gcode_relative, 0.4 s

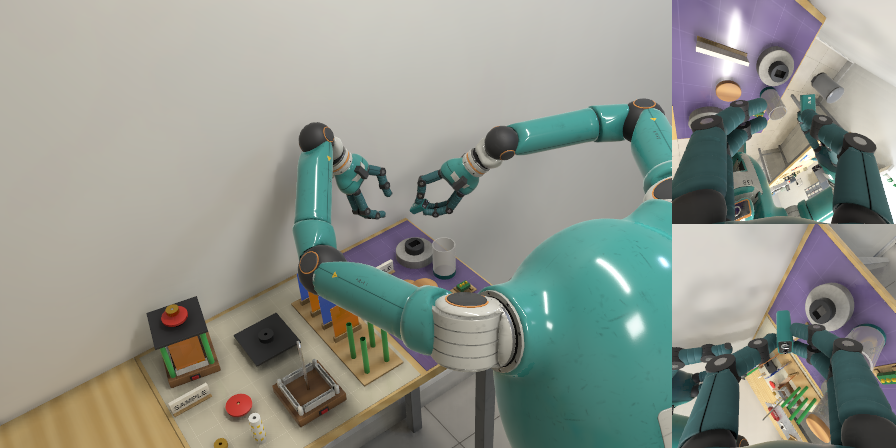R 554 -35 161, 47 54 -70, -51 -48 -72, 11, tips 0 -13 144, 12 14 146, -12 14 146. L 581 62 196, -14 -51 -85, 43 -80 41, 37, tips 0 28 146, 12 -27 146, -12 -27 147. Base. Camera -524 706 1161, 71 -34 -62, -50 -86 -11

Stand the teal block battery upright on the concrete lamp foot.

T1 G91 G1 X9.1 Y8.9 Z-37.2 A-2.1 B28.4 C-15.6 S0.0
T2 G91 G1 X1.2 Y51.5 Z-16.5 A0.0 B0.0 C0.0 S37.5
